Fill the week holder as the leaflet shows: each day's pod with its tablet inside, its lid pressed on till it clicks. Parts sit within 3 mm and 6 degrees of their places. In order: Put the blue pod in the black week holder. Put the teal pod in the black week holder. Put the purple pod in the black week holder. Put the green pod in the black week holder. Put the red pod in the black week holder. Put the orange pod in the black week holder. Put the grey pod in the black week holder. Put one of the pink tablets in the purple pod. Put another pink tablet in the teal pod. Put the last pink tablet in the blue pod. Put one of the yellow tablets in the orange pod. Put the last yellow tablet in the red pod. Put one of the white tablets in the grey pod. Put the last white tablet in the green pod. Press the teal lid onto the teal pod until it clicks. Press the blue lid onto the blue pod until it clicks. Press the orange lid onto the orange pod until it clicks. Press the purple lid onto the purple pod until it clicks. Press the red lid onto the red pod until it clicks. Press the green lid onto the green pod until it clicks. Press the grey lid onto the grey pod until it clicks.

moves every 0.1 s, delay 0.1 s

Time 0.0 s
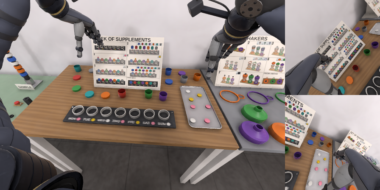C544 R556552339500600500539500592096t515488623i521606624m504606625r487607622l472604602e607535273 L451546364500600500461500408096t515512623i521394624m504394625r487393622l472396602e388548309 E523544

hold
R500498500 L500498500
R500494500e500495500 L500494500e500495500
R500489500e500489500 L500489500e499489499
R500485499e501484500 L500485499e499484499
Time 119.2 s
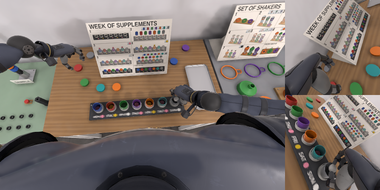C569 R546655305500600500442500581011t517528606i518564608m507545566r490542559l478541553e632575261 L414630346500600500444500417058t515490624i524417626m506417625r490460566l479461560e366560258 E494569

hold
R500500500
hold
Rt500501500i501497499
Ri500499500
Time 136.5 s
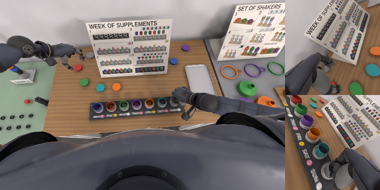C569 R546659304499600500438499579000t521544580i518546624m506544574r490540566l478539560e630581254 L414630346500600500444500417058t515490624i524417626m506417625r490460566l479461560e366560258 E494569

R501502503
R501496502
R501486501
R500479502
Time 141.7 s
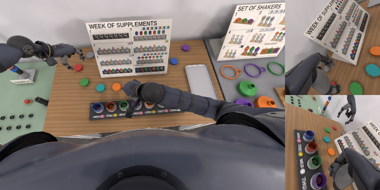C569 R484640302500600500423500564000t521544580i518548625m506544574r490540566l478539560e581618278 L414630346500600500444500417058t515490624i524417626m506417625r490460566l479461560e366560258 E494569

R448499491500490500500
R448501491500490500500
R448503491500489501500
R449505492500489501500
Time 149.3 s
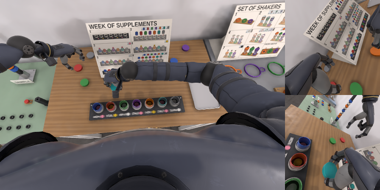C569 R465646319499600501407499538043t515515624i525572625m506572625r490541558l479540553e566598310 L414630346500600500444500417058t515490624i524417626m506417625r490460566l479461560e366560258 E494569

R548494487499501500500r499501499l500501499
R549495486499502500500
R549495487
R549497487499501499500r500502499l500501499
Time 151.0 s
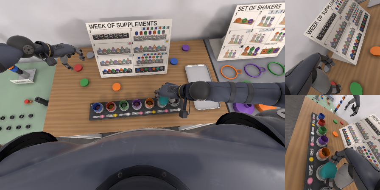C569 R528649302500600500411500545043t515515624i525572625m506572625r490543556l478542551e625577278 L414630346500600500444500417058t515490624i524417626m506417625r490460566l479461560e366560258 E494569

R499507501
R499509501t504537489
R500509501
R500509500
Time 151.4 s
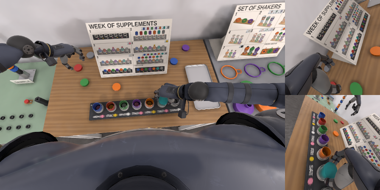C569 R528652303500600500411500545043t515515624i525572625m506572625r490543556l478542551e625579278 L414630346500600500444500417058t515490624i524417626m506417625r490460566l479461560e366560258 E494569

R500509499
R500508500
R500508500
R500508500
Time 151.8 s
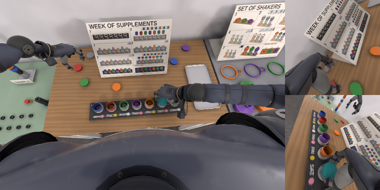C569 R527654303500600500411499545043t516515624i525572625m506572625r490543556l478542551e624580278 L414629346500600500444500417058t515490624i524417626m506417625r490460566l479461560e365560258 E494569

hold
hold
R502505499t501520497i499491498m500491497
R502504499t500501500i500500501m500499500
R501503500t500498500i500501500m500501500
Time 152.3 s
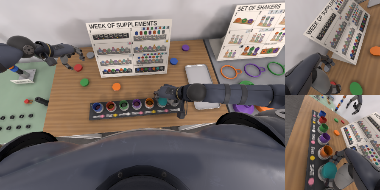C569 R527654303500600501411499545044t516513624i525572625m506572625r490543556l478542551e624580278 L414630346500600500444500417058t515490624i524417626m506417625r490460566l479461560e366560258 E494569

R501501500t500498500i500502500m500502500
R501500499t500497500i500503500m500503500
R501497499t500495500i499509500m500509500r500499502l500499501
R502488500500501500500t499494500i499512500m500513500r500496504l501498505
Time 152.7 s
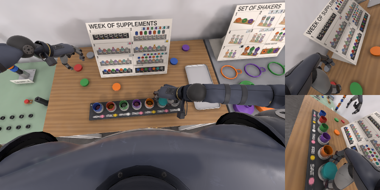C569 R527655303500600500411500545051t516510624i525576626m506575625r490543556l478542551e624580278 L414629346500600500444500417058t515490624i524417626m506417625r490460566l479461560e365560258 E494569

R506480502500503500500t499497500m500509500r500499505l500499503
R519481506500504500500t499500500r500499503l501499505
R533486510500505500500r500501504l500500503
R543490514500505500500t500501500l500500502
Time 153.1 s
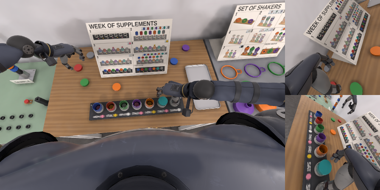C569 R534647304500600500413500549065t515506624i524586626m506586625r490541561l478540556e628575276 L414630346500600500444500417058t515490624i524417626m506417625r490460566l479461560e366559258 E494569

R547493518500505500500t500501500r500501503l500500502
R547496522500505500500r500500502
R544497526500505500500
R540498532500505500500r500499501l501499501
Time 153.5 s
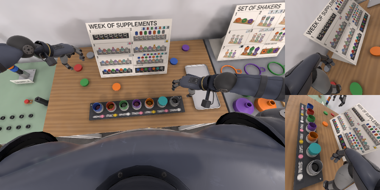C569 R554645313500600500417500556064t515507624i524586626m506586625r490541565l478540559e635559267 L414629346500600500444500417058t515490624i524417626m506417625r490460566l479461560e365560258 E494569

R536499537500505500500r500499501
R528501542500505500500
R519502547500505500500
R508503550500505500500e491513525
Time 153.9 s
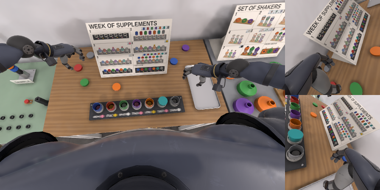C569 R568644331500600500422500562064t515507624i524586626m506586625r490540566l479539559e635556266 L414629346500600500444500417058t515490624i524417626m506417625r490460566l479461560e365560258 E494569

R499504550500505500500
R490505550500505499500
R484507548500505499500
R478508546500505500500
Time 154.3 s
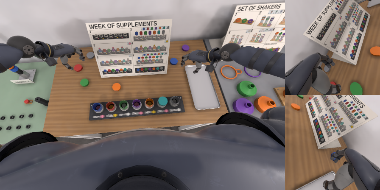C569 R566647353500600500427500568064t515507624i524586626m506586625r490540566l479539559e630563279 L414630346500600500444500417058t515490624i524417626m506417625r490460566l479461560e366560258 E494569

R476510543501505500500
R476511538501505499500e473516532
R478513532501505499500e474513528
R484515521501504500500
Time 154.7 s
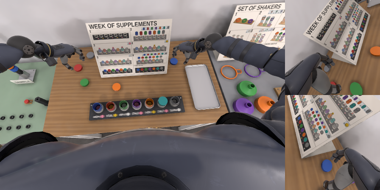C569 R556651371500600499432500573064t515507624i524586626m506586625r490540566l479539559e619572294 L414630346500600500444500417058t515490624i524417626m506417625r490460566l479461560e366560258 E494569

R491515511501503500500
R496509504
R499503500
R501501499500501500500
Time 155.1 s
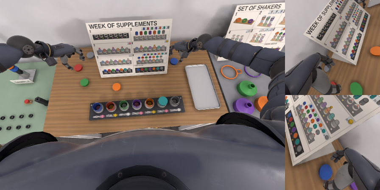C569 R552656376500600500434500576064t515507624i524587626m506586625r490540566l479539559e612576299 L414630346500600500444500417058t515490624i524417626m506417625r490460566l479461560e366560258 E494569

hold
hold
R500509500t500505500i500497500m500496500
R500518499i500496500m500495500
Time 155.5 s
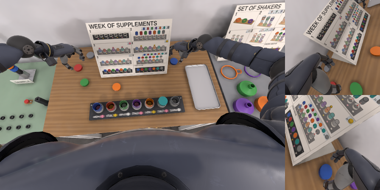C569 R553657376500600500435500576064t515507624i524586626m506586625r490540566l479539559e612576299 L414630346500600500444500417058t515490624i524417626m506417625r490460566l479461560e366560258 E494569

R500519499t500505500i500496500m500495500
R500514500t500505500i500496500m500495500
R500508500i500495500m500495500
Rt500504500i500495500m500495500
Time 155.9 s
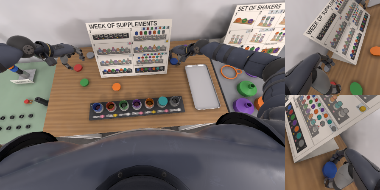C569 R553664375500600500435500576051t515514624i524581626m506579625r490540566l479539559e610580300 L414630346500600500444500417058t515490624i524417626m506417625r490460566l479461560e366560258 E494569

Rt500504500i500495500m500495500
Rt500499500i500494500m500501500
Ri500494500
Rt500508499i499497499m500496499
